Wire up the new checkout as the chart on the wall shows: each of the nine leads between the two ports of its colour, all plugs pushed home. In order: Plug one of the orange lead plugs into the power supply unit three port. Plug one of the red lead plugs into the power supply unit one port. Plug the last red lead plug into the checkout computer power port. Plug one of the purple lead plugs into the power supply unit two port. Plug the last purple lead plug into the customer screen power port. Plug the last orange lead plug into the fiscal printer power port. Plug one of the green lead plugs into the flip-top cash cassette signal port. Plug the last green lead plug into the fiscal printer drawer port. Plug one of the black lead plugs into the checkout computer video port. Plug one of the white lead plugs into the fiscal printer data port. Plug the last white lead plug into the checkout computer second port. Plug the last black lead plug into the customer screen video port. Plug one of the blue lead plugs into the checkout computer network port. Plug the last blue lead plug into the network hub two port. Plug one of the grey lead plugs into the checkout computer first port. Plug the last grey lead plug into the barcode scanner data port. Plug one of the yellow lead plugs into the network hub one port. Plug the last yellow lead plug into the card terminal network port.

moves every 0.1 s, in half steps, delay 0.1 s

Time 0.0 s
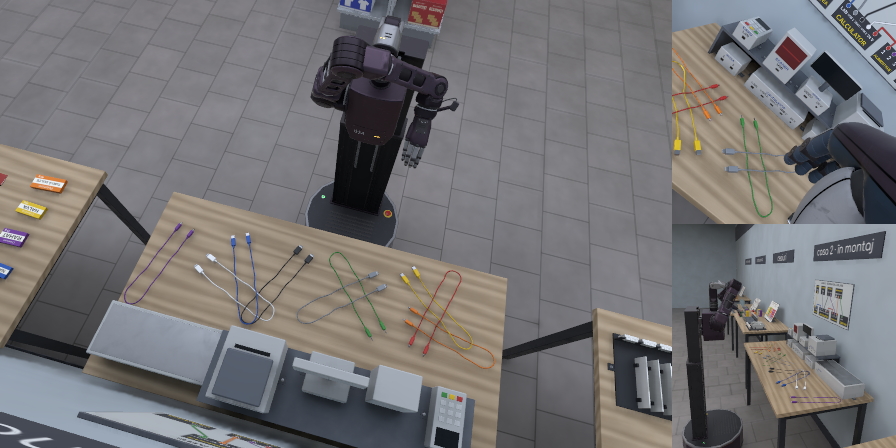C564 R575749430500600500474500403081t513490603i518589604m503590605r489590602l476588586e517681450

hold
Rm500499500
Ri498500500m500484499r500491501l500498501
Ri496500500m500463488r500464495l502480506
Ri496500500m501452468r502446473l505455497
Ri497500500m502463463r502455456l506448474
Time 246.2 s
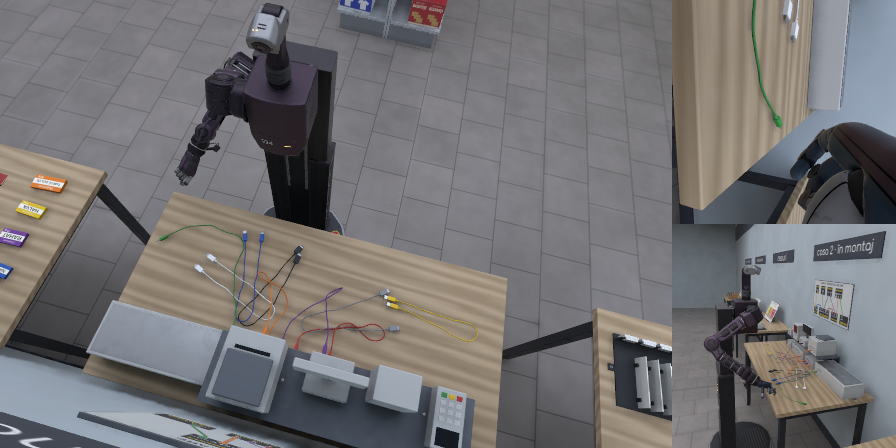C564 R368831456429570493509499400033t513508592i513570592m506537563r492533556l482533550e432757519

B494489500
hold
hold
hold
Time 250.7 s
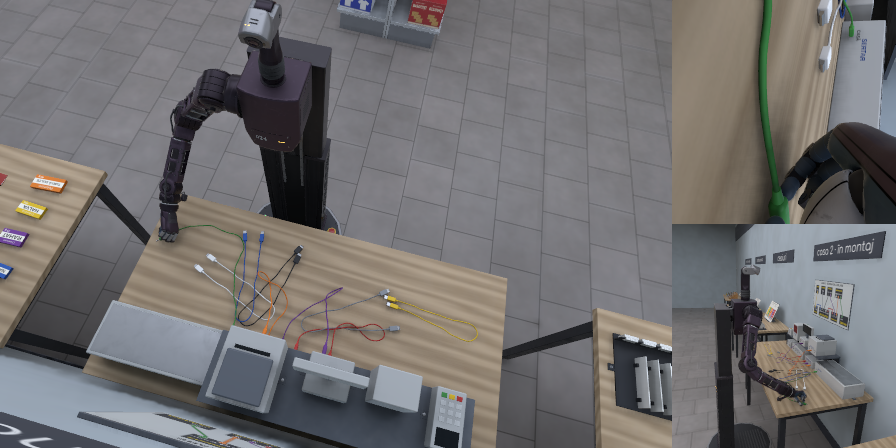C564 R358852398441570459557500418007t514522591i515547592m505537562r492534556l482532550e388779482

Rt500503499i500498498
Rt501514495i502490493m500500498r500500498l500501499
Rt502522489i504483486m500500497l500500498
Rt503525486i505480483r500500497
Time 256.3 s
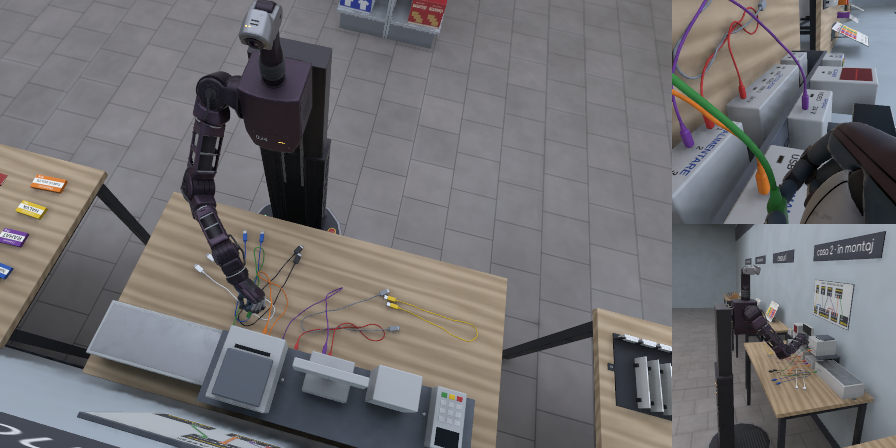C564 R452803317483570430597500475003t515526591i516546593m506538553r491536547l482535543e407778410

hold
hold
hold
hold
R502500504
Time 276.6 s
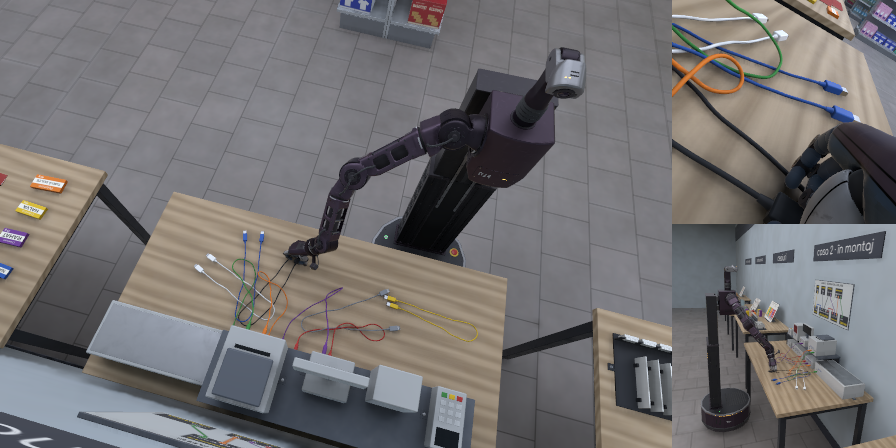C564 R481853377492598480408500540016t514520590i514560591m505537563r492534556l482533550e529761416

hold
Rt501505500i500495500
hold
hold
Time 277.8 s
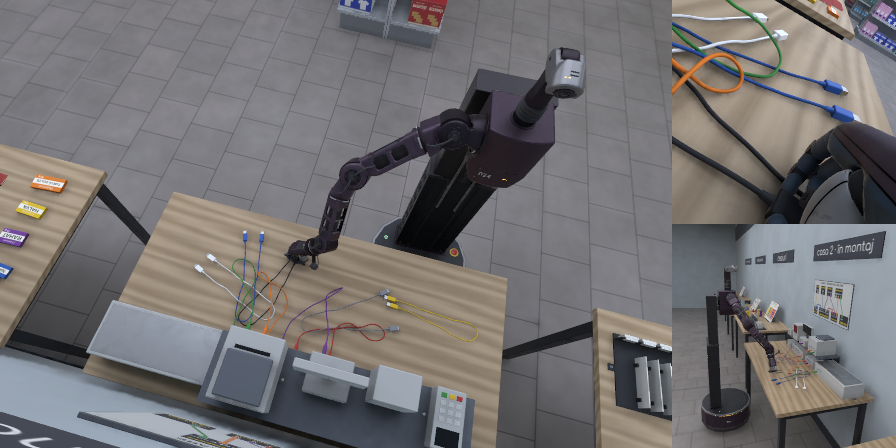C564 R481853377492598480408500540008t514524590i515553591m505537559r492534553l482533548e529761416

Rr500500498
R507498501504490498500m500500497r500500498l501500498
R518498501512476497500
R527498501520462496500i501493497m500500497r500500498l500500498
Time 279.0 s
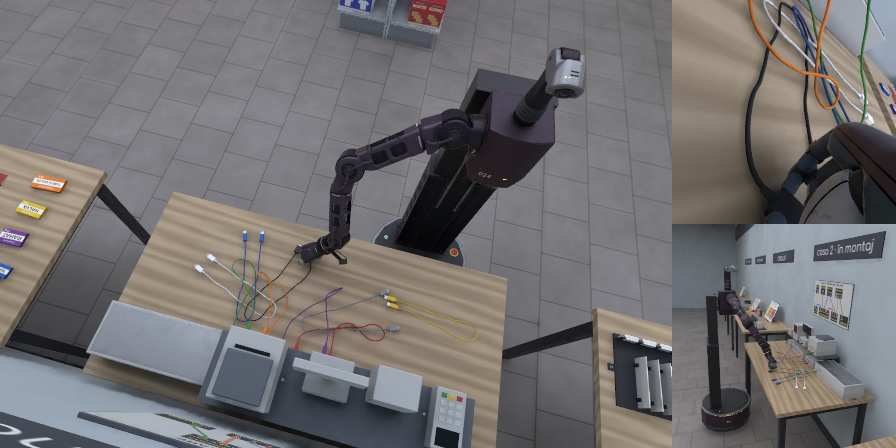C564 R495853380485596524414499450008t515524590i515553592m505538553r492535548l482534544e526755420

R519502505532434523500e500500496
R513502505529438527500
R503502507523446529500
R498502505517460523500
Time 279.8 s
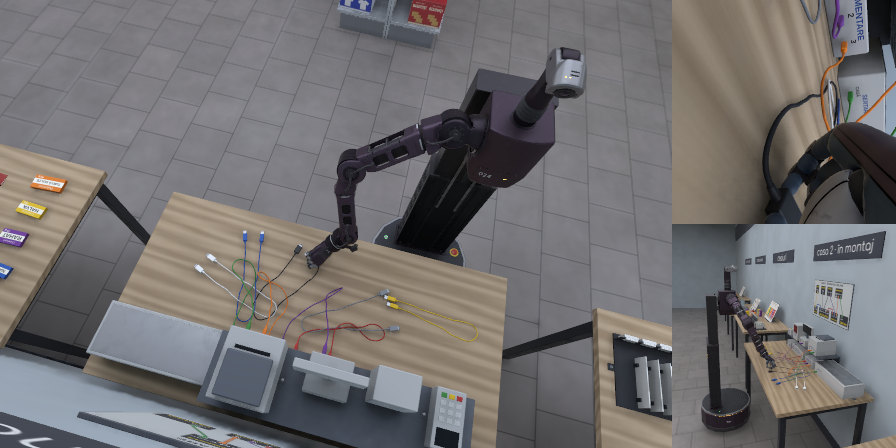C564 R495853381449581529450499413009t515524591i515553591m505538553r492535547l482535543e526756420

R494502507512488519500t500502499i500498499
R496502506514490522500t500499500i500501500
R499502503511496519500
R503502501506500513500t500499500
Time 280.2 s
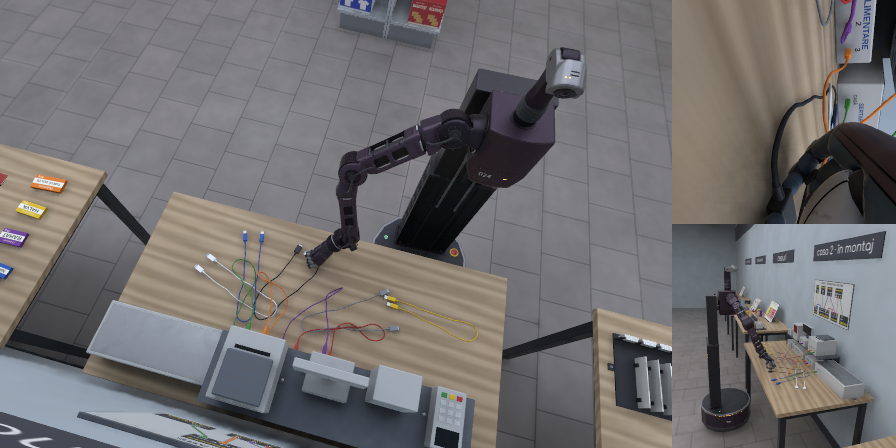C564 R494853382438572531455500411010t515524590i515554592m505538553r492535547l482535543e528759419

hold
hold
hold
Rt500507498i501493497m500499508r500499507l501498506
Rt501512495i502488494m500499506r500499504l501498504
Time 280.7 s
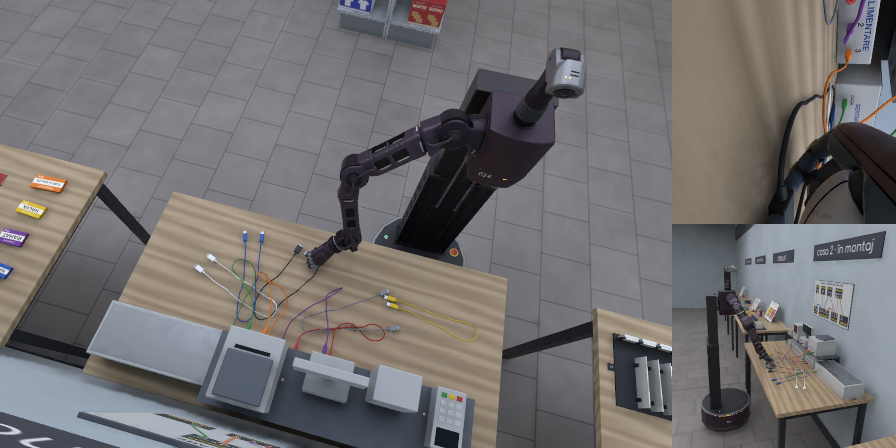C564 R494853382436570532455500411010t515523590i515554592m505538553r492535547l482535543e529760418

Rt501512495m500499502r500500501l500499501
Rt501512495l500500498
R502482499t501513495
R501452497501498502500t501513494m500500497r500500498l500501498
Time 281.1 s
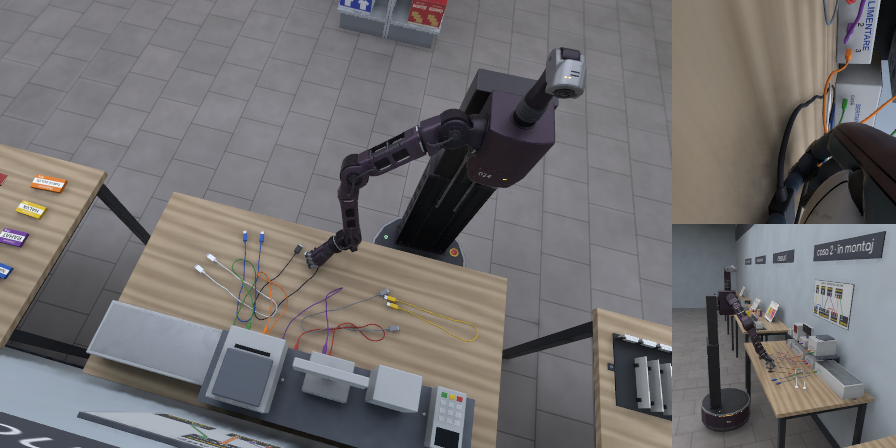C564 R494852382436570532455500411008t515524591i515553591m506537556r492535550l482533545e528759418

R503422497502494504500t501514493i502488494
R506402498502486506500t502515492i503487493r499501498
R506392498504480509500t502517491i503485492m500501498l500501499e462418538
R504388498505476511500t502520489i503483490
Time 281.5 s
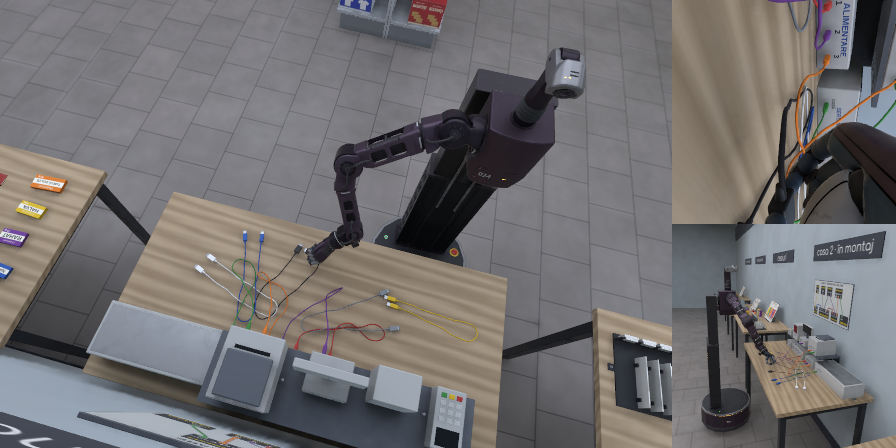C564 R494837382432568529461500408007t515525590i516553591m506537554r492535548l482534544e521746425

R503388497504472514500t503521488i502481488r500501499
R501388497504470514500t504524485i503479485
R499390498503468516500t504524484i503478485
R497392499503466516500
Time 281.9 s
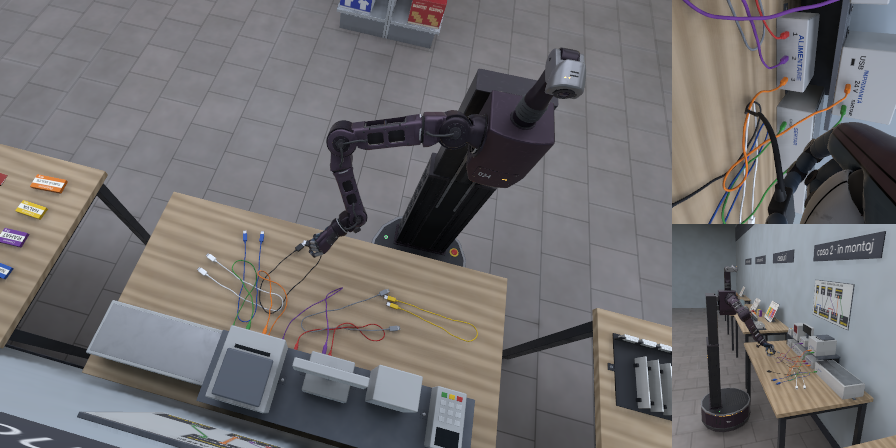C564 R494812381421559515482500402008t515525591i515553591m506538553r491536547l482535543e517731435

R497394499501464517500
R497394499501464517500
R497394499499464518500
R497394499499464518500
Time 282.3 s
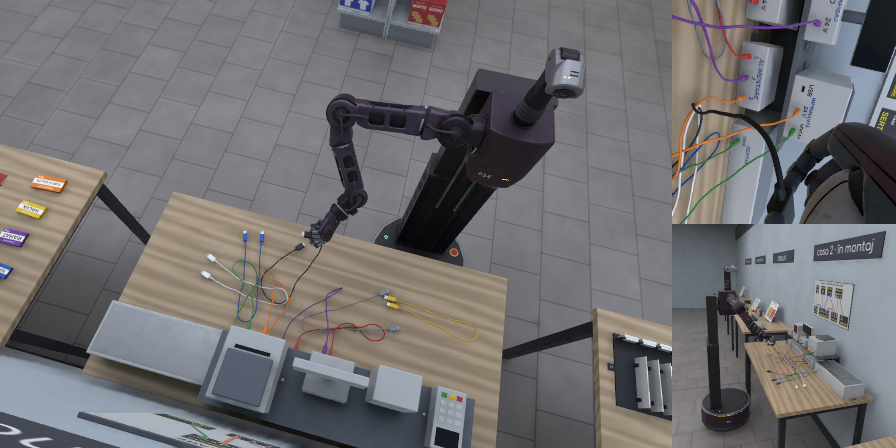C564 R493793380414551497503500400007t515525591i516553591m506538553r491536547l482535543e518716447

R496394500497462519500e529430566
R496394500496462517500e535436566
R496396500495462518500
R495394498494464516500
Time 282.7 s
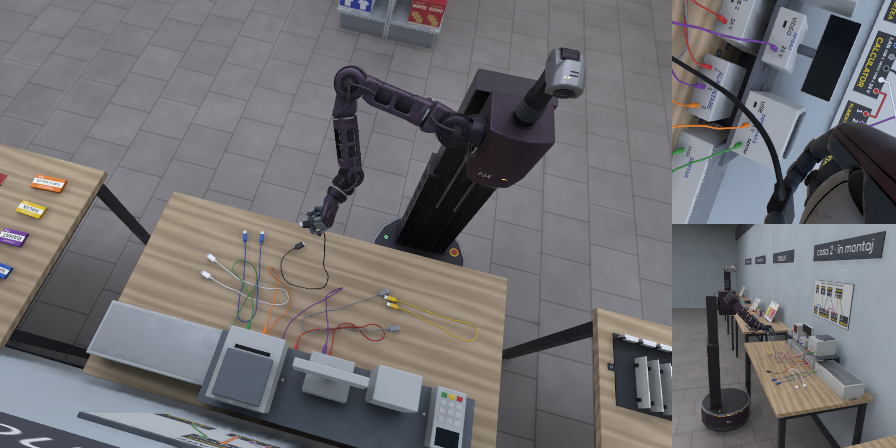C564 R492772379412540474528500404007t515525591i516553592m506538553r491536547l482535543e525702460

R495396498494464516500
R494392496491464515500
R495402498492468512500
R494418501493476509500e531530552
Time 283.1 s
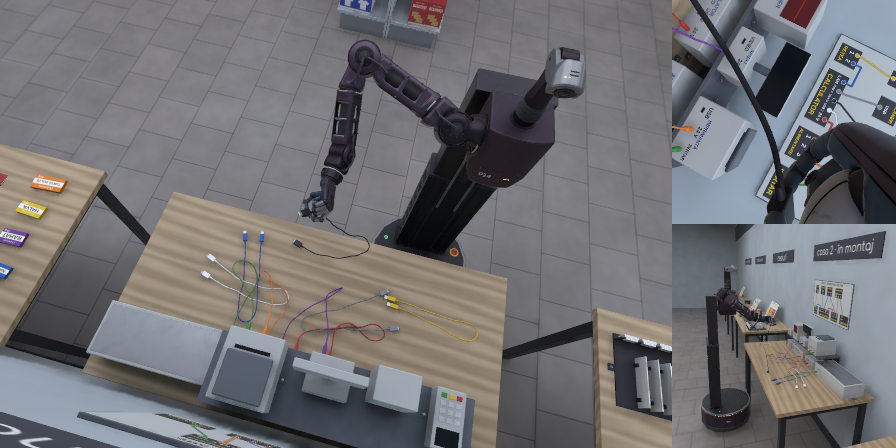C564 R491750378418529451551500414007t515526591i516553592m506538553r491536547l482535543e534700474

R492428501495482509500e519488518
R494426496495482509500
R497412493492478508500
R500404491492478508500
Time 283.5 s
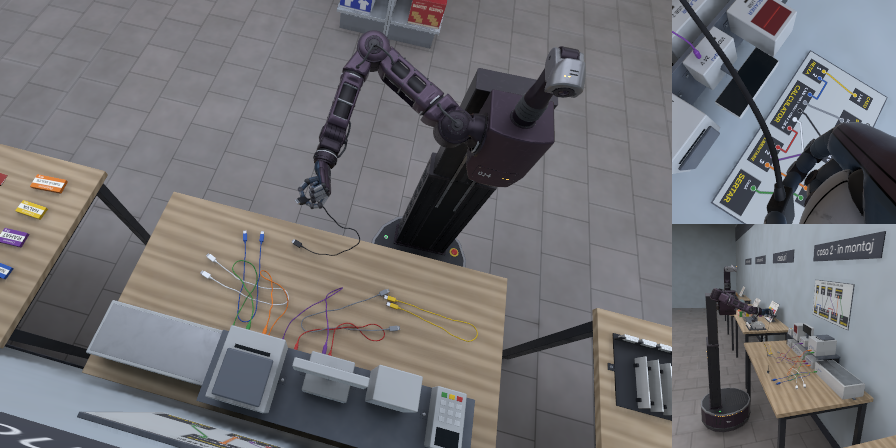C564 R489735379424522439562500422007t515526591i516553592m506538553r491536547l482535543e538690474

R500412491496480506500
R499434494497486503500
R499466498
R501490497
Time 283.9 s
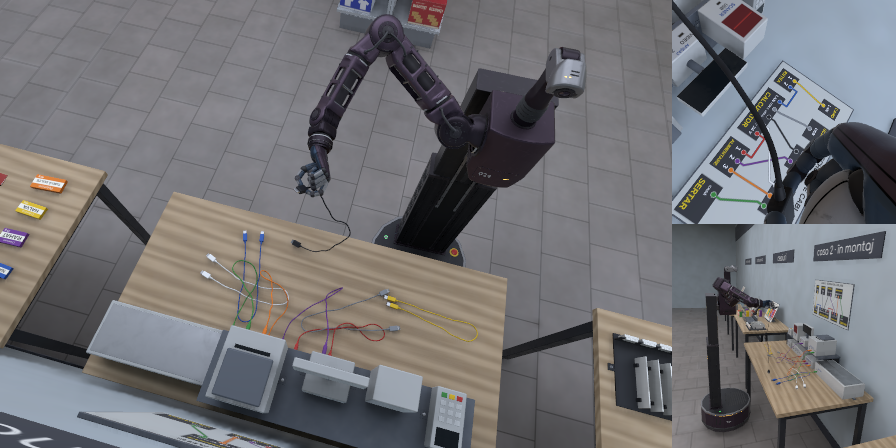C564 R489719377431518430571500430007t515526591i516553592m506538553r491536547l482535543e541678469

hold
hold
R504498498
hold
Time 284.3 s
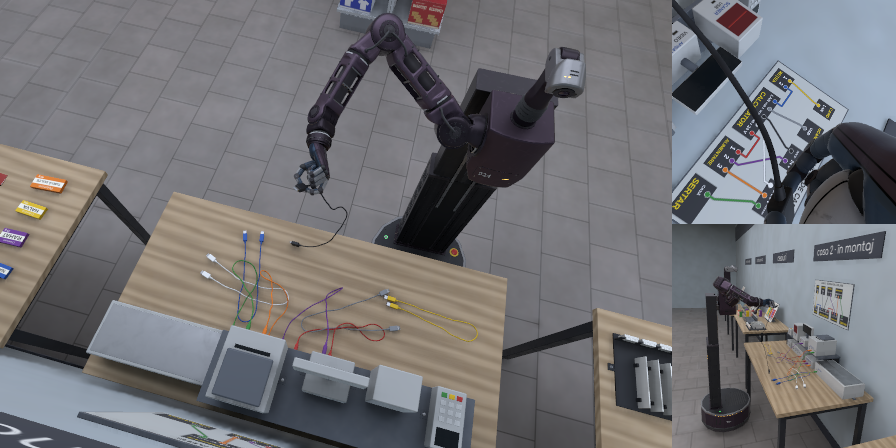C564 R489719377431518430571500430007t515526591i516553592m506538553r491536547l482535543e541678469

Rt503524482
hold
hold
hold
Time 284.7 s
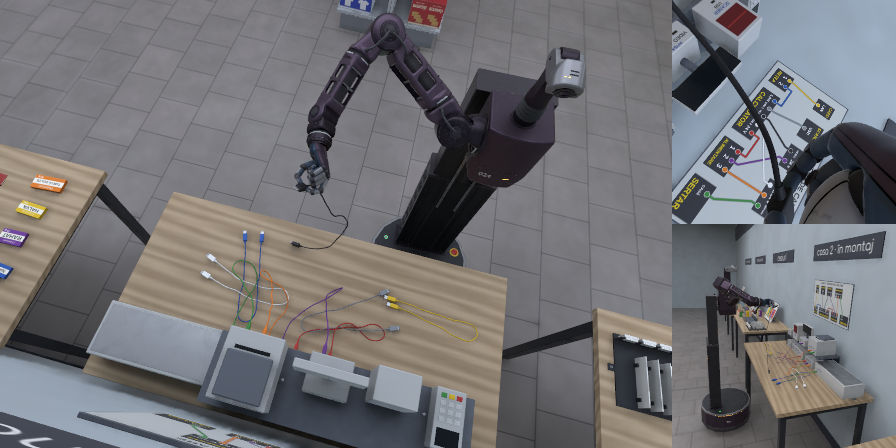C564 R489718378431518430571500430007t515526591i516553592m506538553r491536547l482535543e541678469

hold
hold
hold
hold
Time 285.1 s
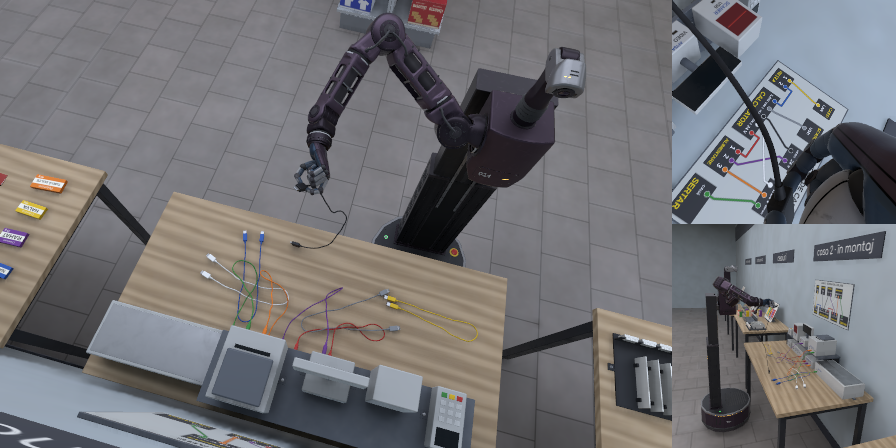C564 R489718378431518430571500430007t516526591i516553592m506538553r491536547l482535543e541678469

hold
hold
hold
hold
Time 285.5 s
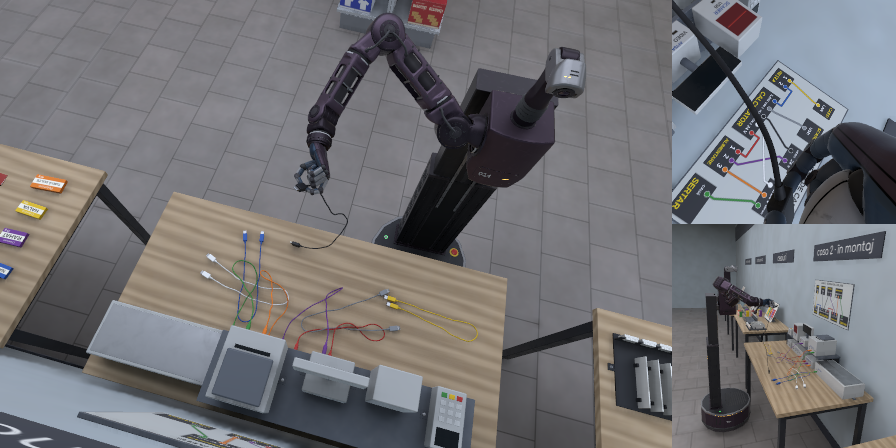C564 R489718378431518430571500430007t516526591i516553592m506538553r491536547l482535543e541678469

Re501488487
R506502498e501482482
R524516494502498499500e500496496
R547532488503494497500
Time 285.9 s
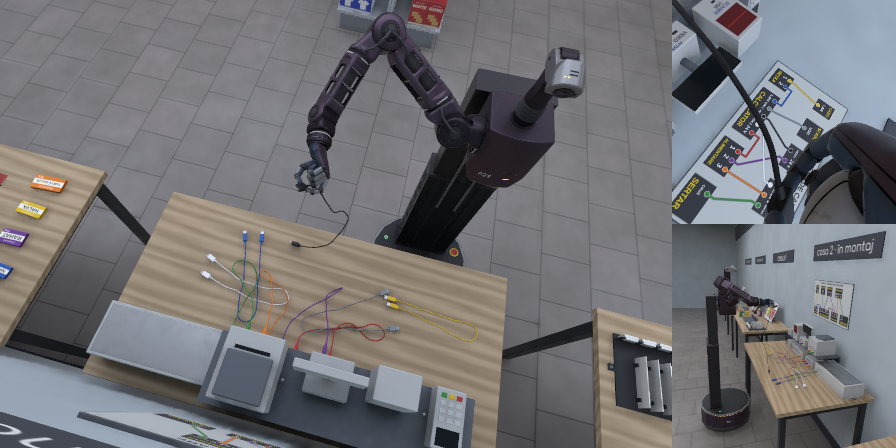C564 R490719377431518430571500430007t516526591i516553592m506538553r491536547l482535543e542676468

R572546484505490496500
R586556482507488495500
R594562481509486492500
R596562480511484491500e486522502
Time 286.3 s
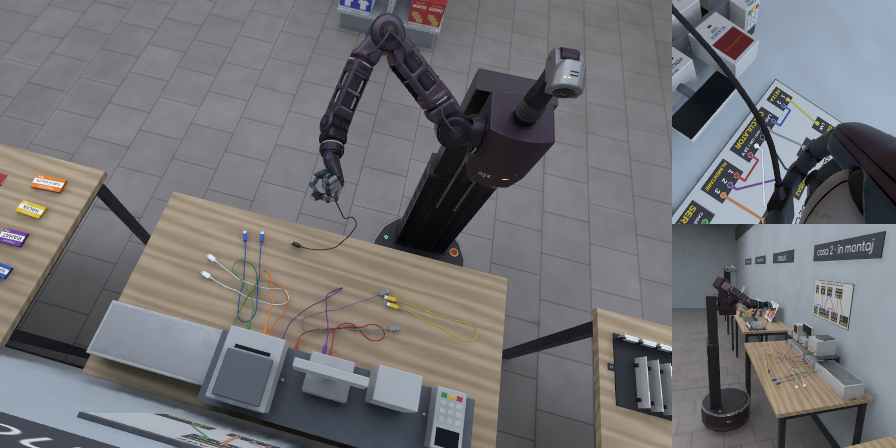C564 R504729375436522426576500435007t516526591i516553592m506538553r491536547l482535543e541681470

R593562479513482490500e481524495
R591566478513480490500e473520483
R586568476514480492500
R582572473516478491500
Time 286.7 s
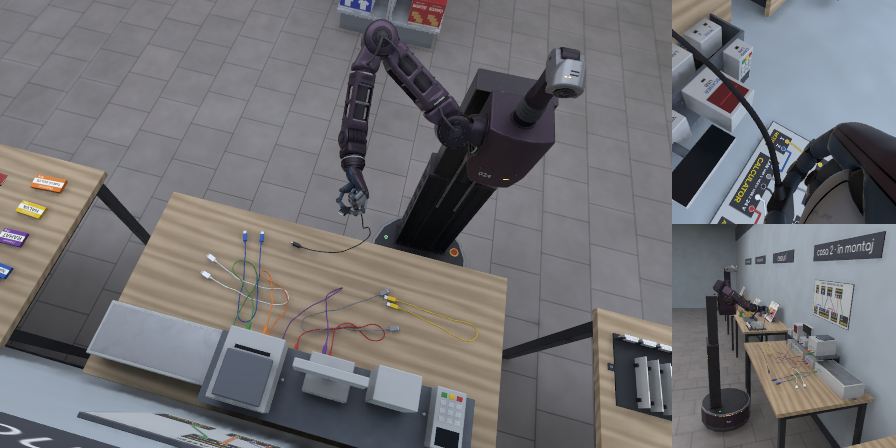C564 R522742371447532421583500444007t516526591i516553592m506538553r491536547l482535543e536686468

R578576469516478491500
R574580466516480491500
R571580463516480491500
R568582462517480493500
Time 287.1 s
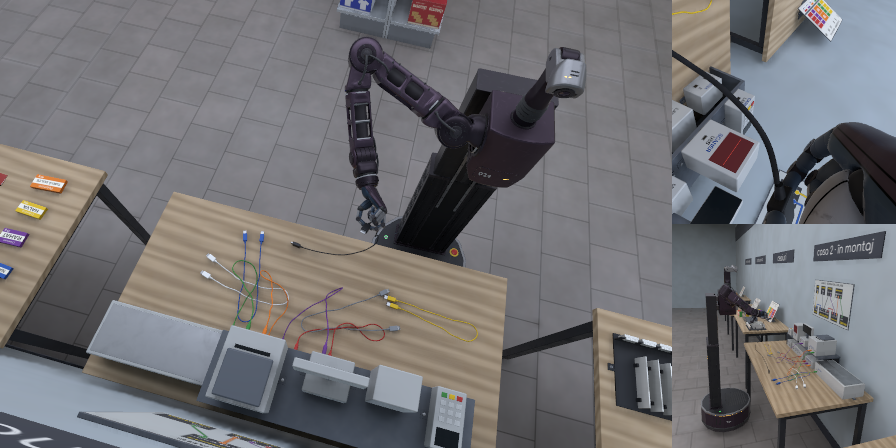C564 R537757365461543419590500457007t516526591i516553592m506538553r491536547l482535543e526698460

R568584460515482495500
R568584460514482496500
R568584462514484496500
R565580463512486497500
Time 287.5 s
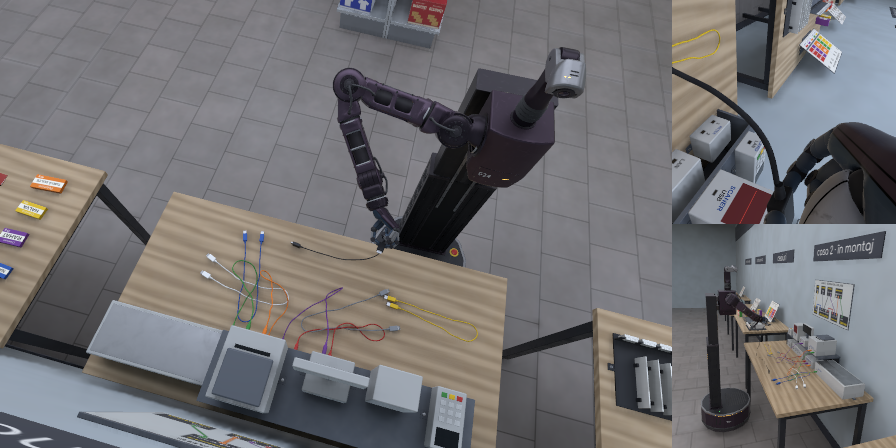C564 R550774358473552419595500468007t516526591i516553592m506538553r491536547l482535543e518713447

R556568469508490499500
R544550476506494498500
R525528487
R511510495
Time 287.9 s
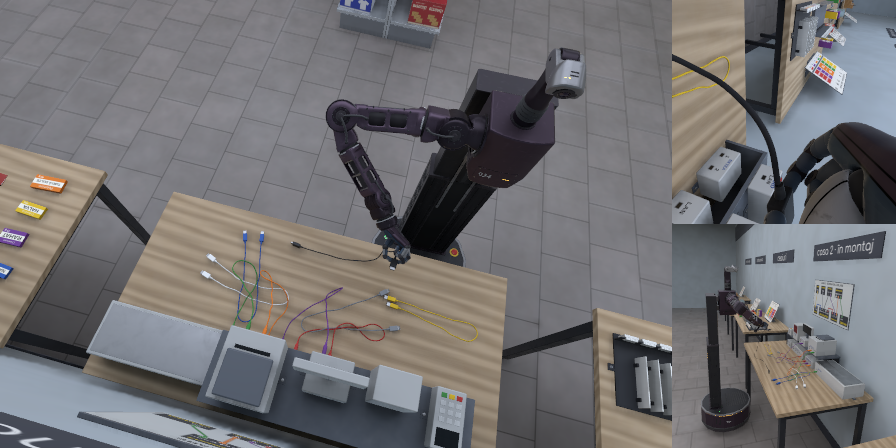C564 R560787352479557421597499474007t516526591i516553592m506538553r491536547l482535543e517725438

hold
hold
hold
B502498500
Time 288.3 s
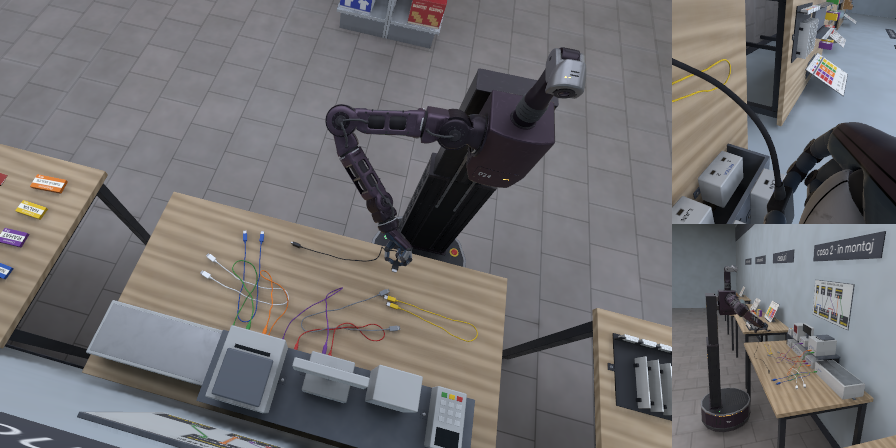C564 R561788352479557421597500474007t516526591i515553592m506538553r491536547l482535543e517725438

B509492500
B520482500
Rt503524482i504478486 B530472500
B537465501
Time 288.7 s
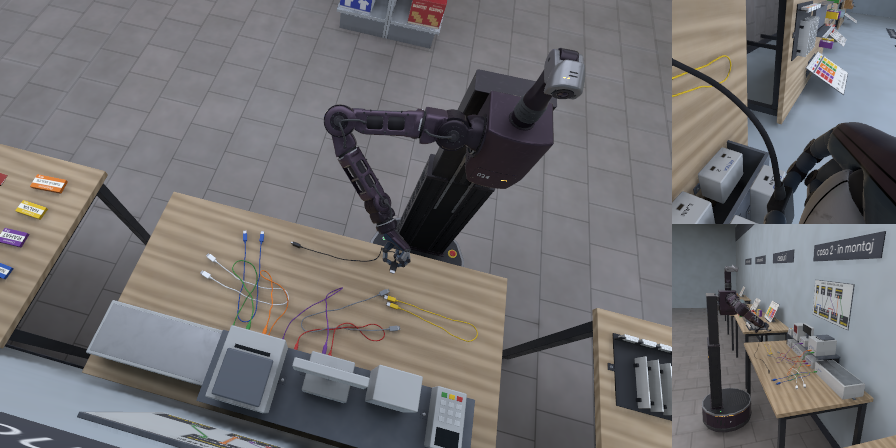C564 R556787348479557420597500474007t516526591i515553592m506538553r491536547l482535543e508725432

B542461501
B545459501
B544460500
B539465500
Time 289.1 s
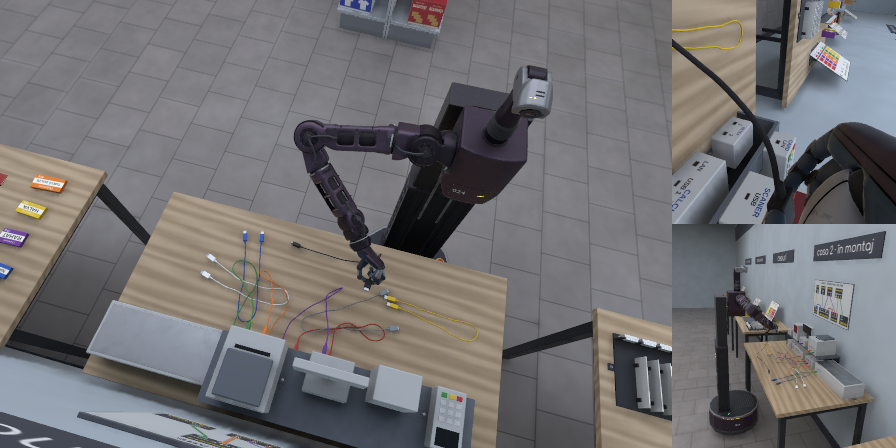C564 R534788333479557421597500474007t516526591i515554592m506538553r491536547l482535543e488725418

B532471500
B522479501
B511489500
hold
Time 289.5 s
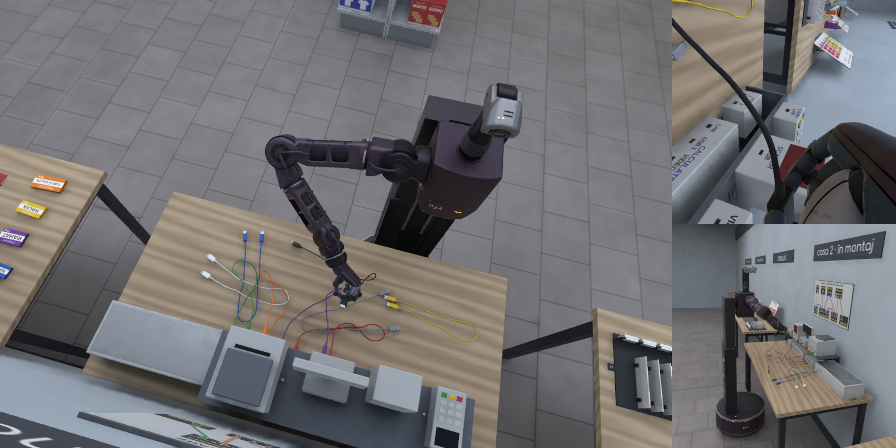C564 R520788323480557421597499475007t516526591i515554592m506538553r491536547l482535543e476725410

hold
hold
hold
hold
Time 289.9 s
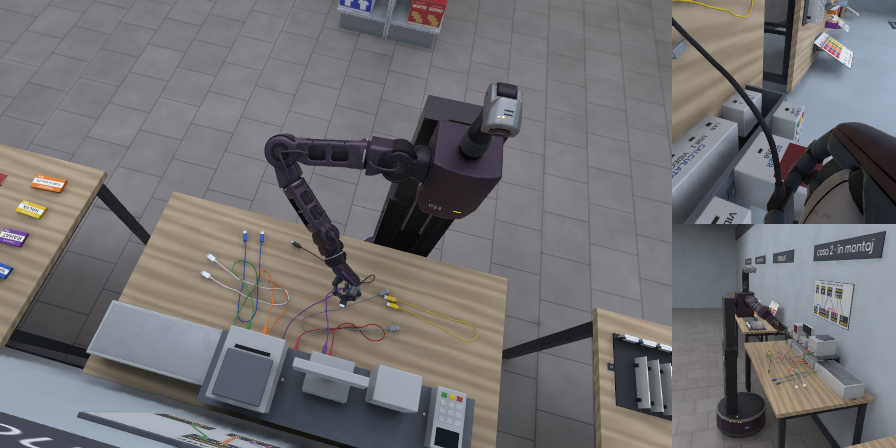C564 R521788324479557421597500474007t516526591i515554592m506538553r491536547l482535543e476725410

hold
hold
hold
hold
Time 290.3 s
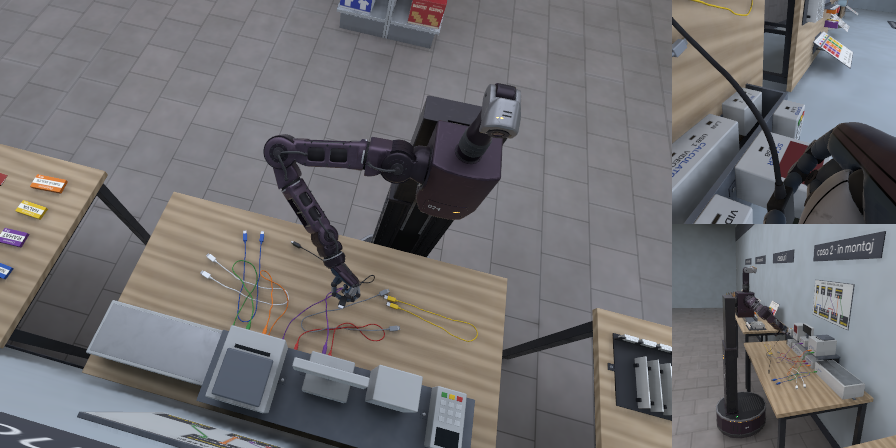C564 R520788324479557421597500474007t516526591i515554592m506538553r491536547l482535543e476725410

hold
R506500493
R522510475502500499500
R543522453504500498500
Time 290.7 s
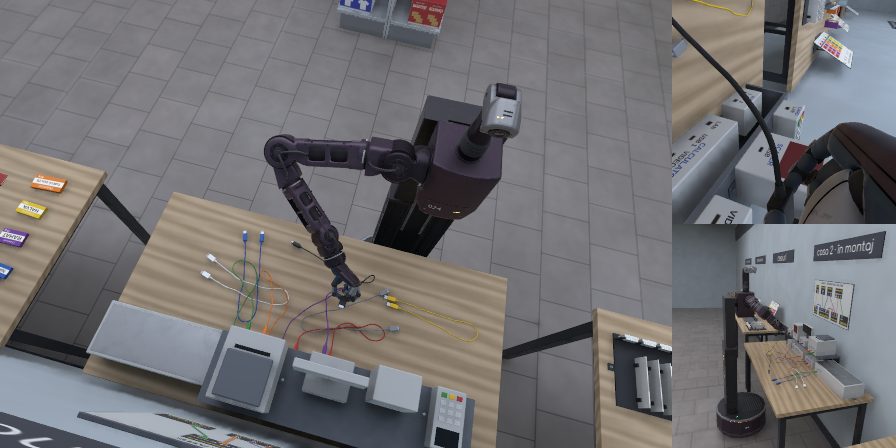C564 R521788323479557421597500474007t516526591i515554592m506538553r491536547l482535543e476727408

R559538431506500499500
R569552418508500499500
R566570417511500500500
R560588426512500497500
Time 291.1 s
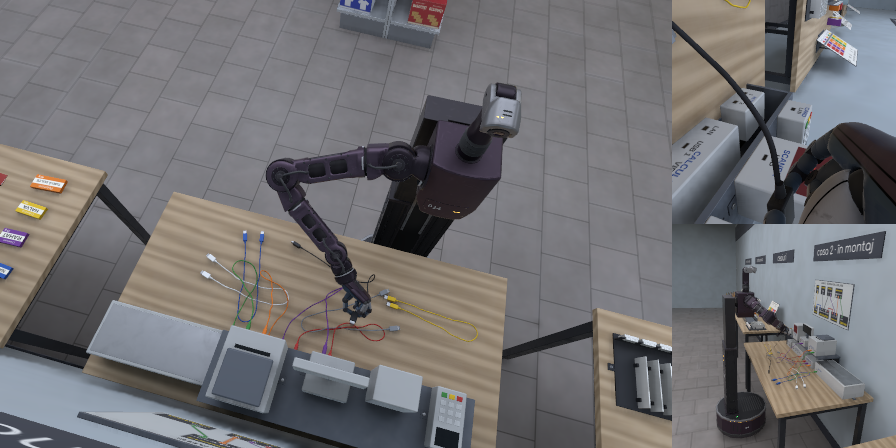C564 R532797309480561423597499474007t516526591i515554592m506538553r491536547l482535543e479742390

R544604440512500497500
R528614455512500497500
R517618464510500498500
R515618469508500499500
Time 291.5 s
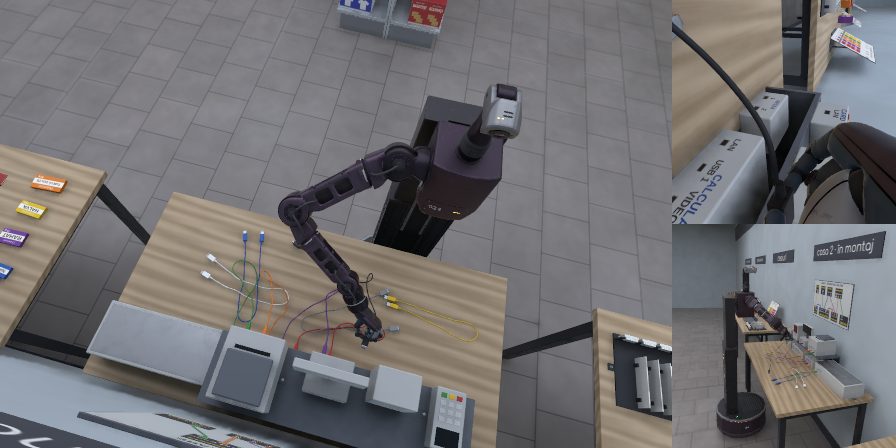C564 R540818298481567428597500475007t516526591i515554592m506538553r491536547l482535543e489756377

R511602476
R510580483502500499500
R505548491502500499500
R504520498
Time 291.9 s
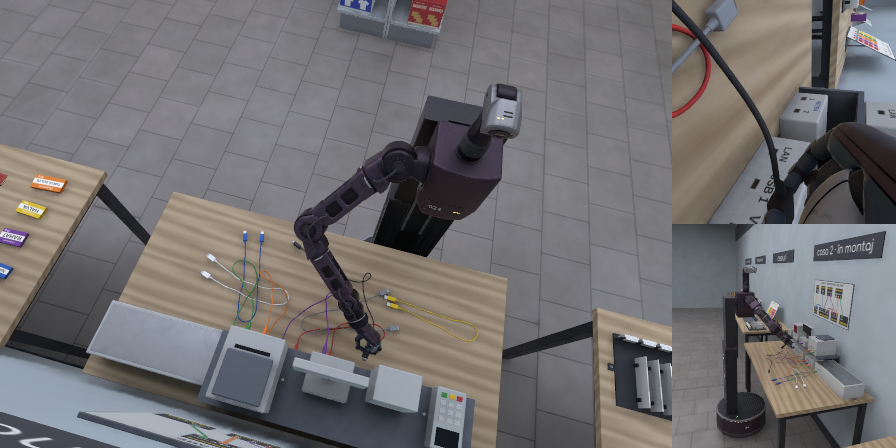C564 R542837293482569430597500475007t516526591i515554592m506538553r491536547l482535543e499767373

hold
R501500502
hold
R500506500
R498520496501498502500
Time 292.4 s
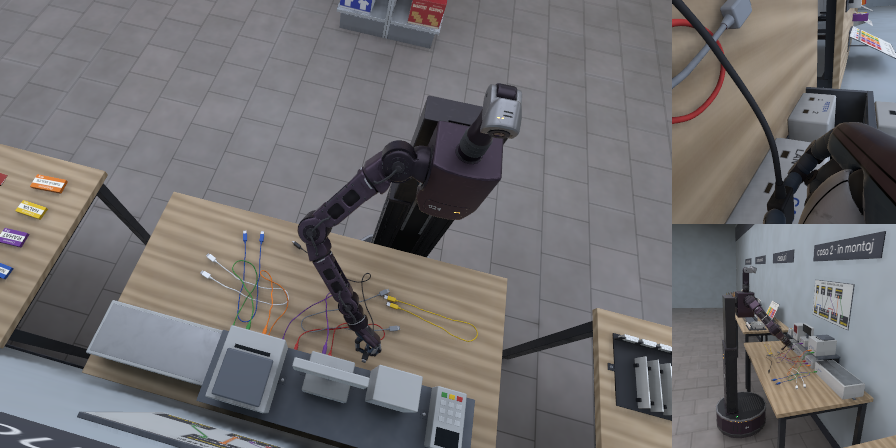C564 R542838293482570430597500475007t516526591i515554592m506538553r491536547l482535543e499768373

R497534493500496504500
R494542487501494506500
R494538485501496506500
R494522481
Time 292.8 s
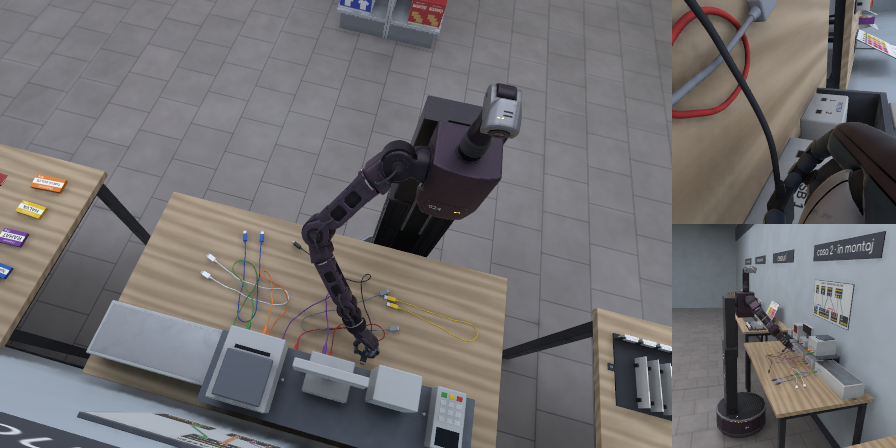C564 R541845291482569430597503478007t516526591i515554592m506538553r491536547l482535543e504771370

R496510480
R495502485
R500500489
R499498492
